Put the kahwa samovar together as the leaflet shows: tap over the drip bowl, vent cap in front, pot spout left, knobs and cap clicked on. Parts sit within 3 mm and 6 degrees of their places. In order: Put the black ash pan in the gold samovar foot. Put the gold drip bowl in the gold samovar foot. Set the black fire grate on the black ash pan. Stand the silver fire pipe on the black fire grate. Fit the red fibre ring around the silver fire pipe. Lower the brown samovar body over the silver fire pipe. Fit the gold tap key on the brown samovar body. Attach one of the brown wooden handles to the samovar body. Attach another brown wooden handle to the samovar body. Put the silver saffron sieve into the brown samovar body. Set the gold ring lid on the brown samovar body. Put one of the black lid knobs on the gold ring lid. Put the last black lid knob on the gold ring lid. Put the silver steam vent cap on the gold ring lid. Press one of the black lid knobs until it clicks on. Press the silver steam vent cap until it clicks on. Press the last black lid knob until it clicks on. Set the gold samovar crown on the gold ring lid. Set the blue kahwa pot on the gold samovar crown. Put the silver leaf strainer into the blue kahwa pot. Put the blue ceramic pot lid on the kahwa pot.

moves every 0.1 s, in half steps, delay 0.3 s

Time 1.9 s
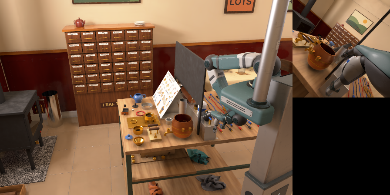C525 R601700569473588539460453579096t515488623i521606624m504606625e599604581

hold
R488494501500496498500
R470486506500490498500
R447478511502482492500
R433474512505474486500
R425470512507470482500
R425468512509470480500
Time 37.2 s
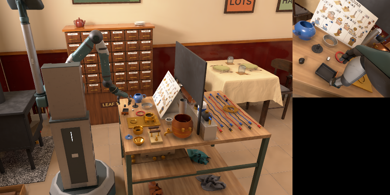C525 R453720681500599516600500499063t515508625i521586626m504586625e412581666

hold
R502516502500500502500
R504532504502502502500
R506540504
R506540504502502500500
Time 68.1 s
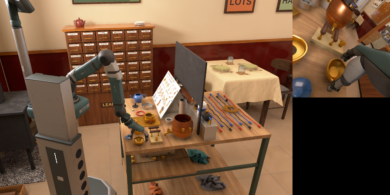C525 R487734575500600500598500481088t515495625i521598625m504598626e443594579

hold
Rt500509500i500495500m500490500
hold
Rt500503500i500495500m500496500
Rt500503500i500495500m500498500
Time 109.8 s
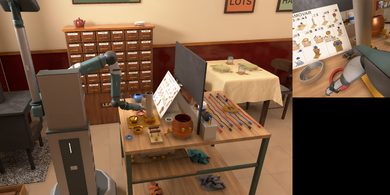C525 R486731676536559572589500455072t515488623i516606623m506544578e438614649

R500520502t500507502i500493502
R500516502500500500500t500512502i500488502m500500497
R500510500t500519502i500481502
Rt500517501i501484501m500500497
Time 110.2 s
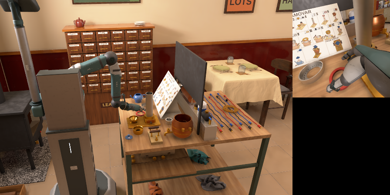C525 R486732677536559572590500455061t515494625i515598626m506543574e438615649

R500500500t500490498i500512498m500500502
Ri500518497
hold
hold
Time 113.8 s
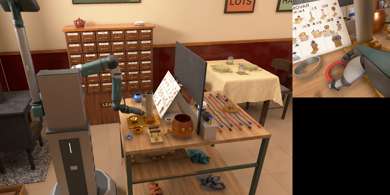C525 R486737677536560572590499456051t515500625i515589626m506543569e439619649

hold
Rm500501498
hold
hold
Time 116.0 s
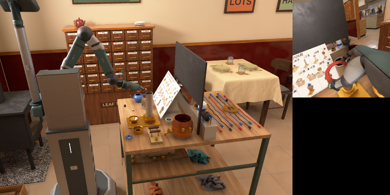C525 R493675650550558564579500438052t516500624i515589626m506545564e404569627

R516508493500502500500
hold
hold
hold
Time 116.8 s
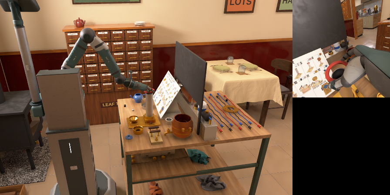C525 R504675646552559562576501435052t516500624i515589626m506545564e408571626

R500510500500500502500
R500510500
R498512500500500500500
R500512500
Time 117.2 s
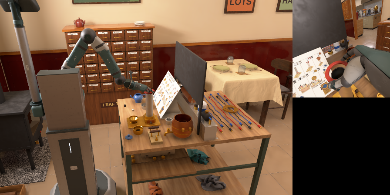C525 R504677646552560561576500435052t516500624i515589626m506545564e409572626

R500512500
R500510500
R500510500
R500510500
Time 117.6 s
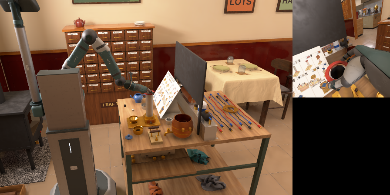C525 R504679646552560561576500435052t516500624i515589626m506545564e411574626

R500512500
R500510500
R500508500
hold
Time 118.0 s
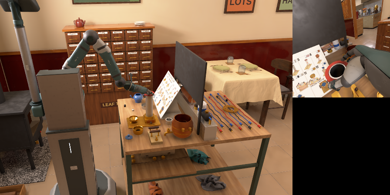C525 R504681646552560561576500435052t516501624i515589626m506545564e413574626

hold
hold
hold
R500520500
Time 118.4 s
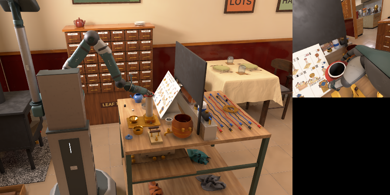C525 R504683646552560561576500435052t516501624i515589626m506545564e414576626

R500538500
R500554500
R500558500
R500562500
R500562500
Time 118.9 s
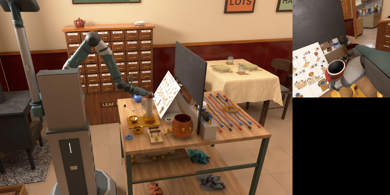C525 R504686646552560561576500435052t516501624i515589626m506545564e417578627

R500562500
R500562498
R500562498
R500560500
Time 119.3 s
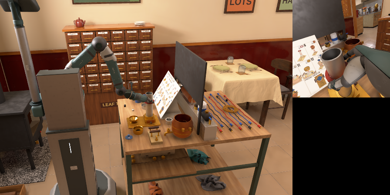C525 R505699646552560561576500435052t516501624i515589626m506545564e426587628

R500556500
R500550500
R500546498
R500544498
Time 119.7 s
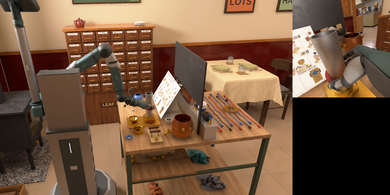C525 R505712646552560561576500435052t516501624i515589626m506545564e434597629

R500536498
R500524500
R498514500
R498510500
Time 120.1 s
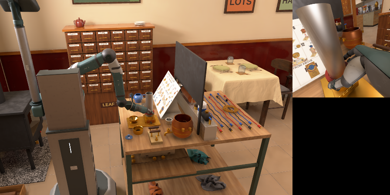C525 R505723646552560561576500435052t516501624i515589626m506545564e440608629

hold
hold
hold
hold
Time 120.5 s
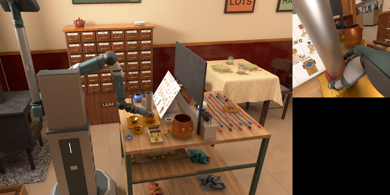C525 R505726646552559561576500435052t516501624i515589626m506545564e440610629

Rt500506501i500495500
Rt500502500i500498500
Rt500499500i500501500
Rt500497500i500503500
Rt500495500i500505500
Rt500489499i500513499m500499505
Rt500492499m500500506
Rm500500506
Rm500500505
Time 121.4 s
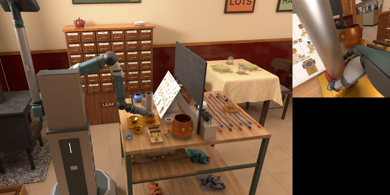C525 R505726646552560561576500435063t516493624i515597626m506544565e440610629

Rm500499504
hold
hold
Rm500500501
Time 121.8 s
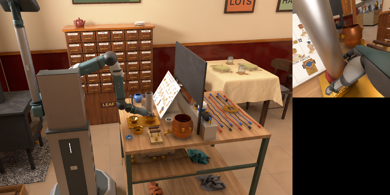C525 R505726646552560561576500435069t516489623i515603625m506543573e440610629

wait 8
R496482494502502500500
R491462487
R479450477500504500500
R470446468500506500500
R468442464500508500500
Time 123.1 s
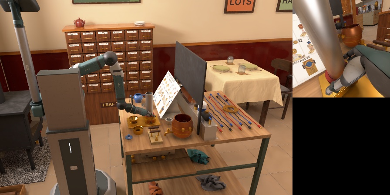C525 R504725646552559561576501435069t516489623i515603625m506543574e440609629

R472440464500506500500
R474436471500506500500
R477434475500506500500
R481438479
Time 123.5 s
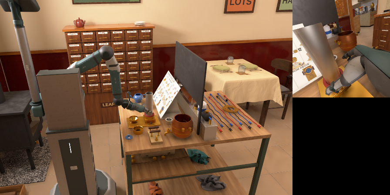C525 R499714640555559559573501432069t516489623i515603625m506543574e434598626

R485444483500504500500
R489458485
R493468490500502500500
R496484496
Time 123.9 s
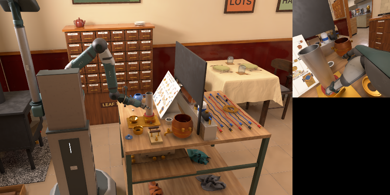C525 R494700634557559557570501429069t516489623i515603625m506543574e425585623

hold
R500500500
hold
hold
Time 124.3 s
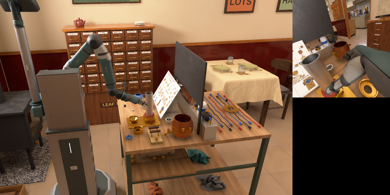C525 R492694632558559556569501428069t516489623i515603625m506543574e419579621

hold
Ri500502499m500501501
Rt500493498i501510496m499503512
Rt499485492i503519490m498527534
Rt500479487i505523486m498565538
Rt499481486i505519485m499578520
Rt500489490i503511489m500556500
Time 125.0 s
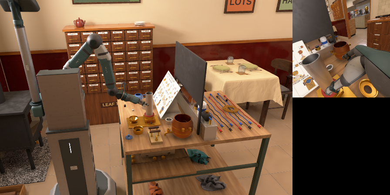C525 R492694632558559556569501428076t516486622i516607623m505545582e419579621

Rm500527493
Rt500499498m500511495
hold
B497500500
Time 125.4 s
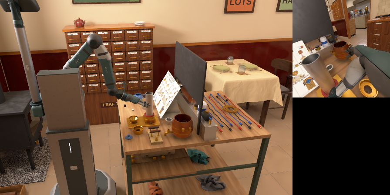C525 R492694632558559556569501428096t515464607i521629608m504622612e419579621

B487500500
B472500501
B457500501
B446500502
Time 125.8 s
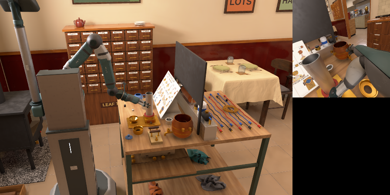C525 R493694631558559556569501428096t515464607i521630607m504630608e419579620

B440500502
B437500502
B438500502
B443500502
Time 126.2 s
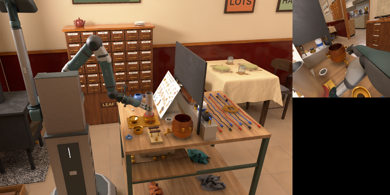C525 R496694613558559556569501428096t515464607i521630607m504630608e423579600

B452500502
B464500502
B478500501
hold
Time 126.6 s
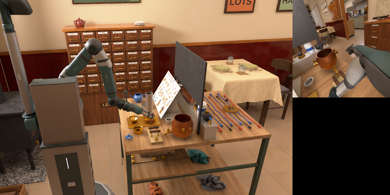C525 R499694592557559557570501428096t515464607i521630607m504630608e426579581

hold
hold
hold
hold
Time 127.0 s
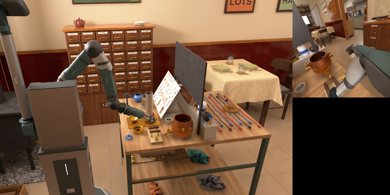C525 R501694582557559557570501429096t515464607i521630607m504630608e428579571

hold
hold
R522502507496496502500t500506506i500490508m500491508
R547504515490492503500t500512510i500488510m500488510
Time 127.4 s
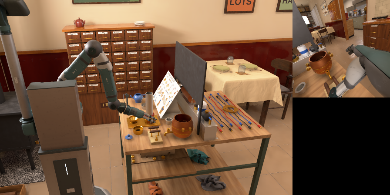C525 R501694582557559557570501429096t515464607i521630607m504630608e428579571

R565506521482486505500t500512509i500488509m500488509
R571506524476482507500t500509506i500488508m500487508
R571504524472480509500t500505503i500488508m500488508
R569502522469478510500t500504502i500489507m500488506
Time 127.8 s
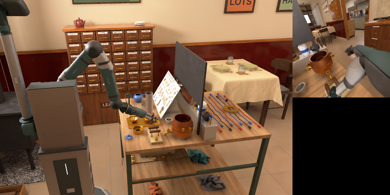C525 R506694584555562556572499430096t515469612i521622613m504623615e429580572

R565502521469478510500t500503502i500486505m500488503
R563502519469476510500t500505503i500487503m500488501
R563502519472476509500t500508504i500490501m500488500
R563502521472476509500t500512505i500489500m500488500
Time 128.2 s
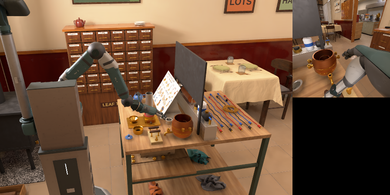C525 R520696589543575550581492442096t515479618i521609623m504608625e432583574

R563502523472476509500t500513503i500490499m500488500
R565502523472474509500t500510502i500490500m500488500
R569502524474474509500t500511500i500489500m500489500
R571502524474474507500t500511500i500495500m500495500
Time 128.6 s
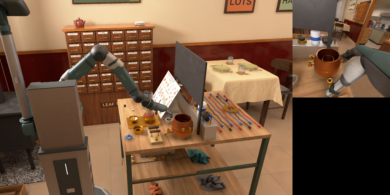C525 R534697593528588538592487462086t515490624i521591626m504591625e437589576

R575502524476474507500t500510500i500495500m500496500
R575504526476474507500t500511500
R567504524480478505500t500511500
R555506519486482503500t500502500i500497500m500498500
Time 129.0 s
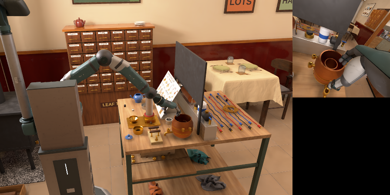C525 R546698597517595526597488480063t515503625i521580626m504579625e442596578

R537508512492490502500t500503500i500499500m500499500
R524512507496494500500i500498500
R512508505t501507499i500496499m500498499
Rt500502500i501501500m500501500
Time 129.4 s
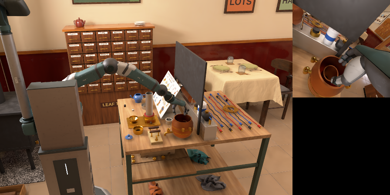C525 R560699601509599513600491497049t515514625i521577626m504577625e449609580

R500500500500500500500
Ri500503500
hold
hold
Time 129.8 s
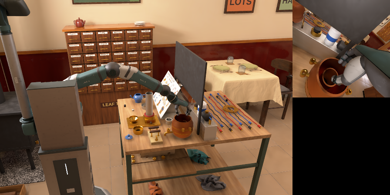C525 R563701602509599512600491500044t515517624i521576625m504576625e451614581

hold
R500500500
R500506500
R500510498
R500512498
R500510498
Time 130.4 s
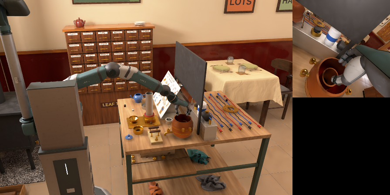C525 R563701602509599512600491500047t515516625i521577625m504577625e451614581

R500510500
R500510500
R500510500
R500510500
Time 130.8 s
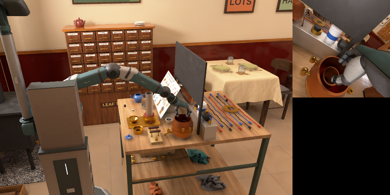C525 R563703602508599511600492500047t515516625i521577625m504577625e451615581

R500512500
R500512500
R500512500
R500510500
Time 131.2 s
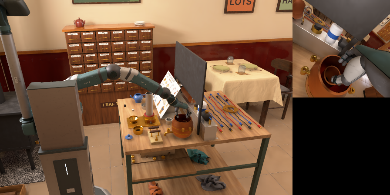C525 R563706602508599512600491500047t515516625i521577625m504577625e452617581

R500510500
R500510500
R500512500
R500512500
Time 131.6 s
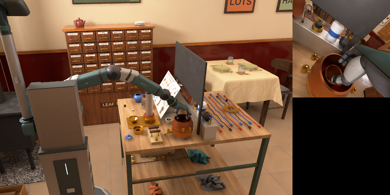C525 R563708602509599512600491500047t515516625i521577625m504577625e452618581

R498512500
R498510500
R500510500
R500508500
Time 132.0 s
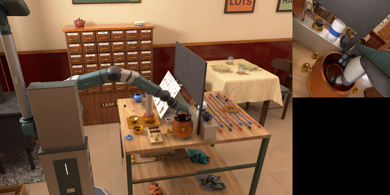C525 R563711602508599512600491500047t515516625i521577625m504577625e453620581

R500504500
hold
hold
Rt500489500i500512500m500512500
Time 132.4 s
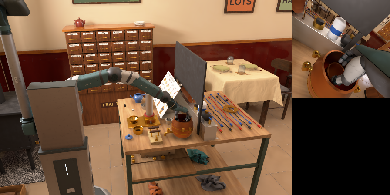C525 R563712602509599512600491500047t515516625i521577625m504577625e453621581

Rt500477500i500523500m500524500
Rt500473498i500524499m500527499
Rt501478497m500522499
Rt502478494i500508498m500524497
Rt503476493i500507498m499526496
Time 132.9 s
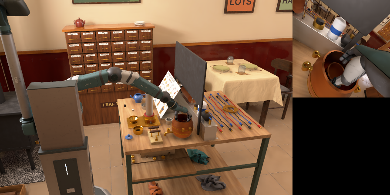C525 R563712602508599512600492500071t514505626i521595626m504588626e453621581

Rt503471491i500508498m499529494
Rt503467490i501509498m499531493
Rt503463488i501509497m499534491
Rt503460485i501510496m498537489
Rt504459484i501511496m497539488
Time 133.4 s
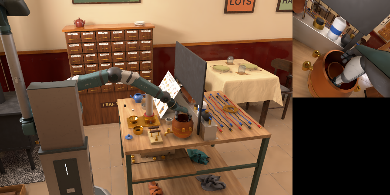C525 R563713602508599511600492500076t514505627i521601626m505591628e453621581

Rt504458482m497541487
Rt505456480i501512495m496544485
Rt504454479i501513495m496545484
Rt505455479m495545483
Ri501513495
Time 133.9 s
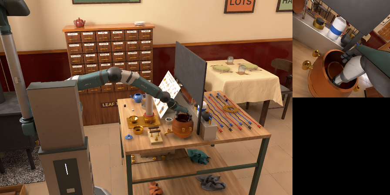C525 R563712602508599511600492500081t515502626i521603625m506593628e453621581

Rt506456480i501513494
Ri502514494m494544483
Rt506456481
Ri502515494m493545483
Rt506457481m493544482
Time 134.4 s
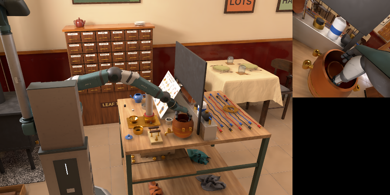C525 R563712602508599511600492500081t516503627i521603625m505594628e453621581

Rt505456481i502514493
Rt504455481m492543482
hold
Rt505457482i503513495
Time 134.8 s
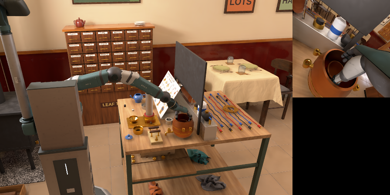C525 R563712602508599511600492500080t516506627i521605624m505596628e453621581

Ri503509497
Ri503507498m492541483
Rt505454481i503506498
Ri503504499
